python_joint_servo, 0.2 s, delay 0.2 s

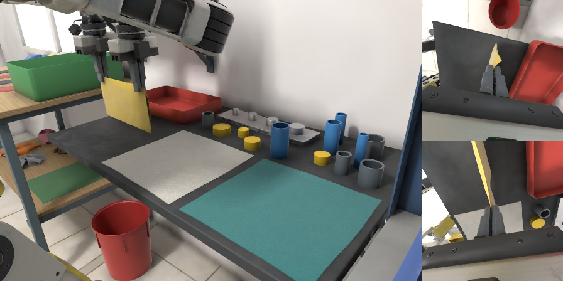R joints 67 23 -70 98 70 -102 -2, 430 -63 136, 0 0 -100, 95 -32 0, 2. L joints 90 28 -99 86 -90 81 -51, 491 117 137, 0 0 -100, 95 -32 0, 2. Torso joints 402. Base. Camera -208 -585 335, 81 41 -41, 43 -90 -4
right.servo_j([1.166, 0.398, -1.230, 1.708, 1.214, -1.783, -0.037])
right.gripper.move(0.002)
left.servo_j([1.566, 0.497, -1.728, 1.503, -1.567, 1.409, -0.891])
left.gripper.move(0.002)
torso.move(0.402)
base.move(0.000, 0.000, 0.000)

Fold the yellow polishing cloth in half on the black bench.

right.gripper.move(0.000)
left.gripper.move(0.000)
